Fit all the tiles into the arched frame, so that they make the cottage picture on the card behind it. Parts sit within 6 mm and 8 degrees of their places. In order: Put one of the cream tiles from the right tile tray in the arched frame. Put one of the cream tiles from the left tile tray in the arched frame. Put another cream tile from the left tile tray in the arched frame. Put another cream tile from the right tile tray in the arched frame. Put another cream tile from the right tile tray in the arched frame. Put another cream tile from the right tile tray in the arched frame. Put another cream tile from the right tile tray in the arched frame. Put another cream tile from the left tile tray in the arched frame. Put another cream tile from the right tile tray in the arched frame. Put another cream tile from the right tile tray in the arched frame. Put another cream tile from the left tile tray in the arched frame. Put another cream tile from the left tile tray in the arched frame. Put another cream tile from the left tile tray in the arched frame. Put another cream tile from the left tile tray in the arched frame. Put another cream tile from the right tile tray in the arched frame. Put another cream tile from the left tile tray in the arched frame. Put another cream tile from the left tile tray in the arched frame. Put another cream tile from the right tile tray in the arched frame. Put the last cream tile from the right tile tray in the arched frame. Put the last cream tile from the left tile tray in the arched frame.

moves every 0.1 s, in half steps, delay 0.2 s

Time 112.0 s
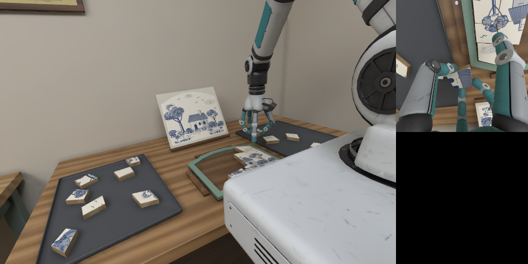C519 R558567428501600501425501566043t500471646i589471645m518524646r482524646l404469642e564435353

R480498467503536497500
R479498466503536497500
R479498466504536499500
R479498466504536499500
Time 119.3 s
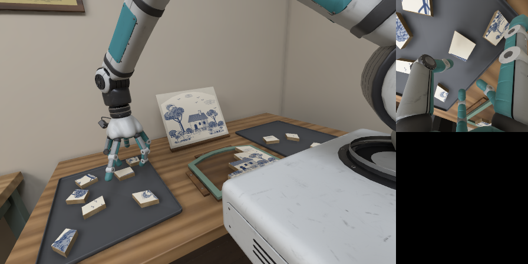C519 R442567385501600500599499513065t500459646i611464631m524533646r476533646l387463629e515446339

R397508496501522502500
R400512496501522502500
R415516499500520503500
R433516499500516503500
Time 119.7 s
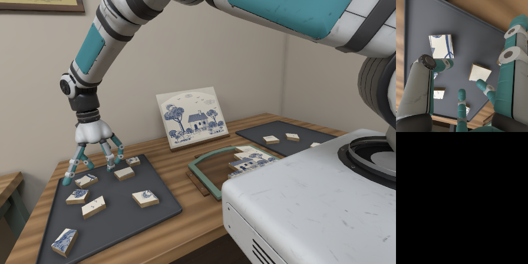C519 R419569384501600500600499495065t500459646i611464631m524533646r476533646l387463629e502462340

R457514500501510502500
R477512498501504502500
R490506498
hold
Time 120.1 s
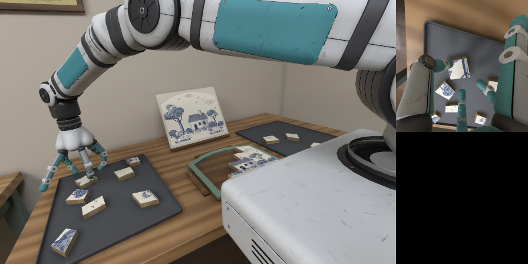C519 R405573384501600500599499484065t500459646i611464631m524533646r476533646l387463629e493479341

hold
hold
hold
R500508500
R497520500
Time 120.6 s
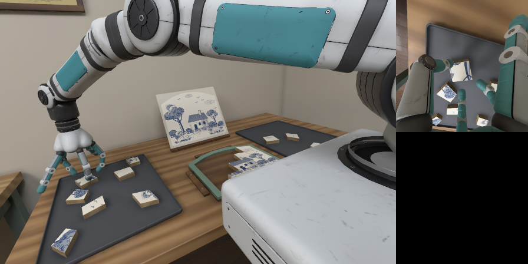C519 R404574384500600500599500484065t500459646i611464631m524533646r476533646l387463629e492481341

R499524498
R502520499t500501500m499499500r501499500
R504512499t500504500m497496500r503496500
R504506499
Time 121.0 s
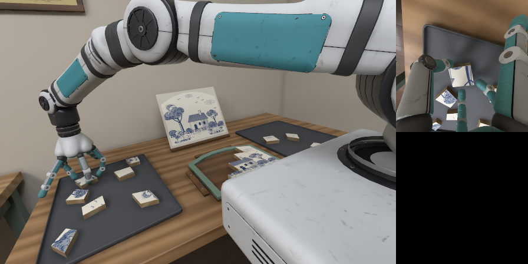C519 R404578384500600500599500484065t500459646i611464631m524533646r476533646l387463629e492485341

Rt500504500m497496500r502496500
Rt500504500m497496500r503496500
hold
Rt500499500m499500500r501500500
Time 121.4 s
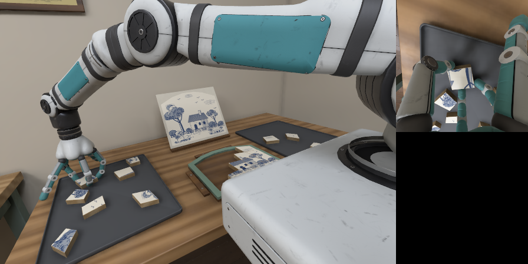C519 R404580384500600500599500484056t500464646i611464631m521529646r479529646l387463629e491486341

Rt500503499i500500499m498498499r502498499l502501502
Rt500506498i497501503m497496498r503496498l506502505
R502494499i494502505
R502488499t500506498i494502505m497496498r503495498l506502505
R504476499i494502504m497496499l506502505
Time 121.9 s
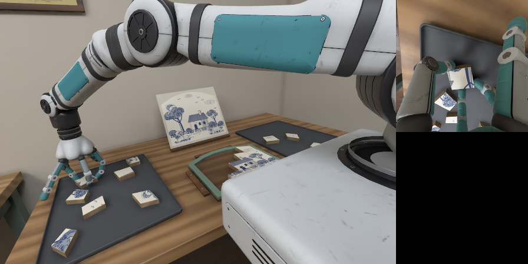C519 R404580384500600500599500484053t500465646i609465633m520527646r480528646l389464631e491486341

R507462499i495502504l506502505
R517452498500492500500i496501503m497497499l506502504
R530448498500482500500i495502503r504495498l506502504
R541456499500474500500i499500501l507502504
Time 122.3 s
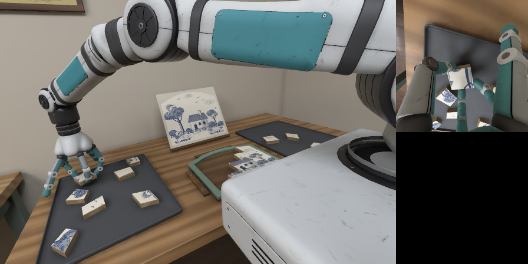C519 R404575384500600500599500484052t500466646i602467639m519526646r480527646l397466637e492483341

R551472498500468500500i499500500l507502504
R556486497500464500500i498501501l507502504
R556492497500464500500
R557496499500464500500i496501502m497498499l504501502
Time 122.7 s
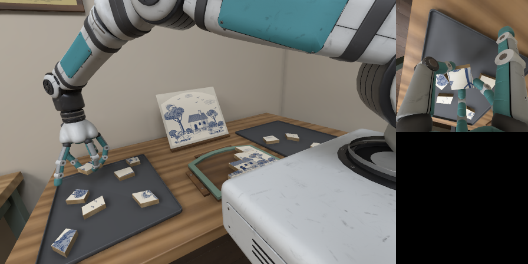C519 R412567384500600500600500503052t500466646i599468641m519526646r480527646l405469642e498469340

R557498499499464498500
R556498497499464498500i496501502r503494498
R556496497500464500500
R557496499500464500500i497501502
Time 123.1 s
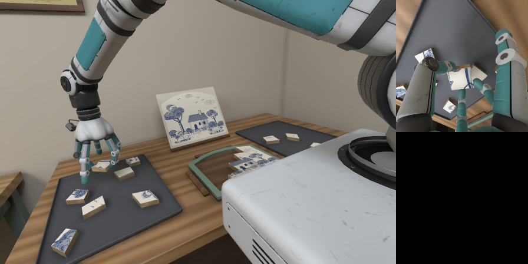C519 R424566384500600500595500531052t500466646i595469643m519526646r480527646l410470645e504458339

R557496499500462500500
R556498497500464500500
R556498497500464500500
R556498497499464498500i501500499r504495498
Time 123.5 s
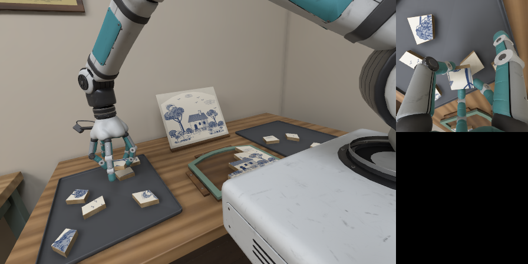C519 R436566384500600500583500556052t500466646i592470645m519526646r479527646l410470645e511450338

R556498497500464497500
R557498499500464497500
R556496497497464497500i498501501
R556496497497464497500
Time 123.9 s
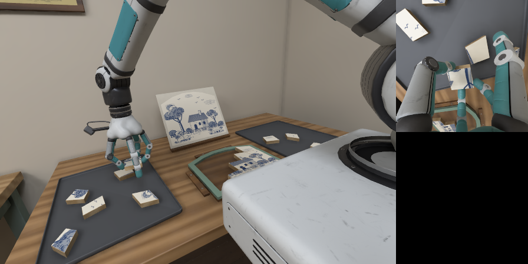C519 R448566383500600500564500577052t500466646i591470644m519526646r479527646l410470645e517444337

R554498499497464497500
R554498499496464498500
R555498500496464498500
R557498499496464495500
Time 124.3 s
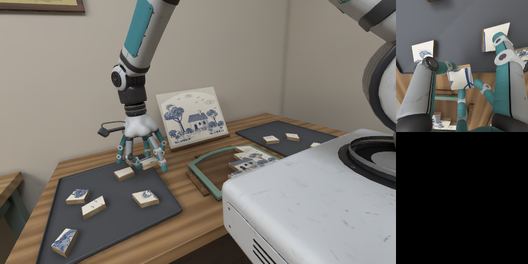C519 R460566383503600499540500592052t500466646i590471645m519526646r479527646l410470645e522440337

R556498497496464495500
R556498497496464498500
R556498497496464498500
R556498497496464498500
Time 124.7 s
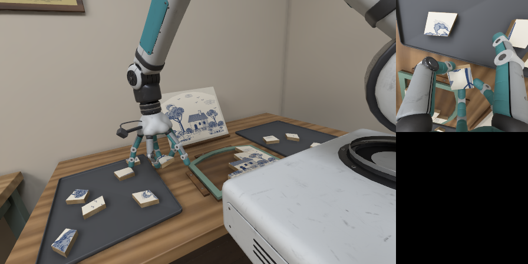C519 R471566383505600496513503599052t500466646i590471645m519526646r479527646l410470645e528436336

R554498499496464498500
R555498500496464498500
R554498499496464498500
R556498497493464498500
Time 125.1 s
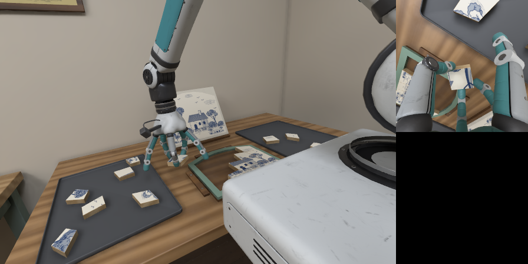C519 R483566383507600495485506599052t500466646i590471645m519526646r479527646l410470645e533433336

R556498497493464498500
R557498499494466500500
R556498497494464500500
R554498499494464500500
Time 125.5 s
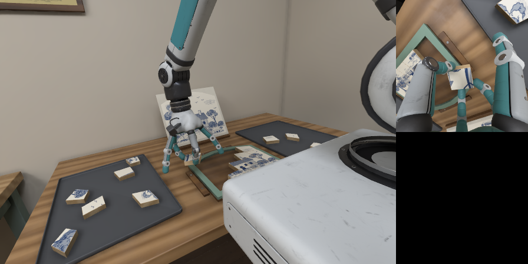C519 R495566382510599493459511590052t500466646i590471645m519526646r479527646l410470645e538431335

R554500499494464500500
R556502497494464500500
R556504497493464498500
R551510498493468498500
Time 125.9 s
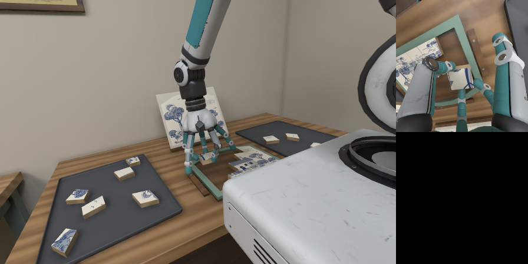C519 R507566382512599492436514575052t500466646i590471645m519526646r479527646l410470645e543429334

R543516500494474500500
R531518500497480500500
R520518499498488501500
R510514497500494500500m498498499r505494497
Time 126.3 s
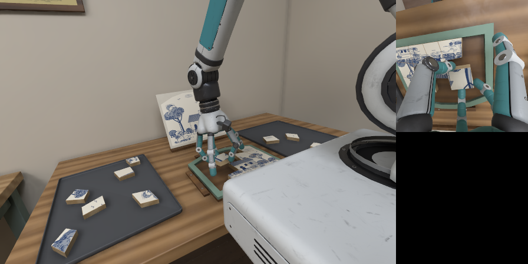C519 R518569382515598490419518556052t500466646i590471645m519526646r479527646l410470645e546428336

R506506498
R504500499500500500500
R503498500
hold
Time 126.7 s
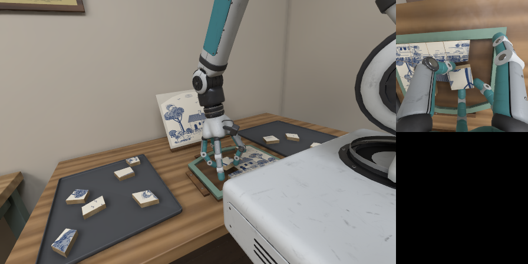C519 R520572382515598490416518551051t500465646i590471645m519526646r480527646l410470645e545429337

R499500498
R497506497503502497500
R497512497
R500518497
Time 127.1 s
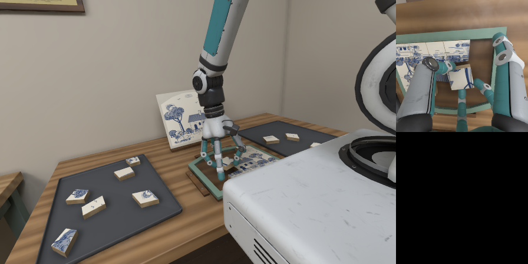C519 R520572382515598490416518551051t500465646i590471645m519526646r480527646l410470645e545429337

R503518500
R503512500
R506504498
R512502495
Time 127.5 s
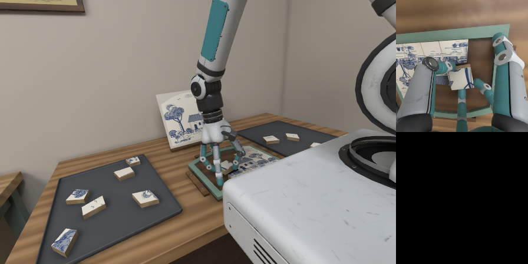C519 R519576382516598491417519552051t500465646i590471645m519526646r480527646l410470645e543431340

R513500497
hold
hold
hold
